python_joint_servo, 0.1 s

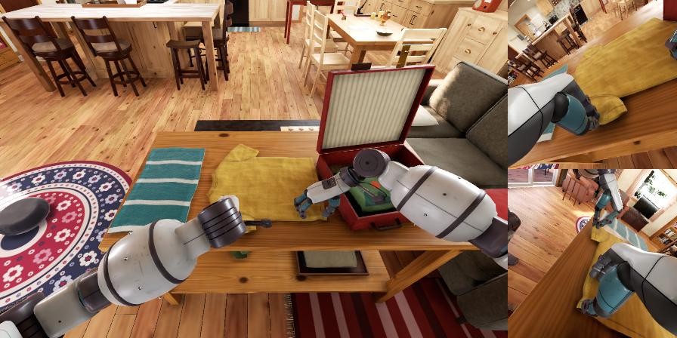R joints 60 53 -50 101 92 -67 -58, 617 -211 810, 0 2 -100, 2 100 2, 54, tips 22 21 153, 30 95 154, 5 95 154. L joints 49 34 -55 128 6 -99 70, 558 68 826, 1 1 -100, -98 -19 -1, 0, tips 21 -47 154, 30 -62 155, 7 -61 154. Torso joints 482. Base. Head 0 45. Camera 196 0 1448, 71 0 -71, 0 -100 0
right.servo_j([1.042, 0.918, -0.874, 1.759, 1.606, -1.166, -1.021])
right.gripper.move(0.054)
right.move_thumb(0.022, 0.021, 0.153)
right.move_index(0.030, 0.095, 0.154)
right.move_middle(0.005, 0.095, 0.154)
left.servo_j([0.862, 0.594, -0.969, 2.226, 0.111, -1.735, 1.229])
left.gripper.move(0.000)
left.move_thumb(0.021, -0.047, 0.154)
left.move_index(0.030, -0.062, 0.155)
left.move_middle(0.007, -0.061, 0.154)
torso.move(0.482)
base.move(0.000, 0.000, 0.000)
head.move(-0.002, 0.785)

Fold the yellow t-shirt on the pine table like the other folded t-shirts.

right.servo_j([1.037, 0.915, -0.876, 1.754, 1.601, -1.162, -1.023])
right.move_middle(0.006, 0.095, 0.154)
left.move_thumb(0.026, -0.084, 0.137)
left.move_index(0.028, -0.037, 0.143)
left.move_middle(0.007, -0.052, 0.148)
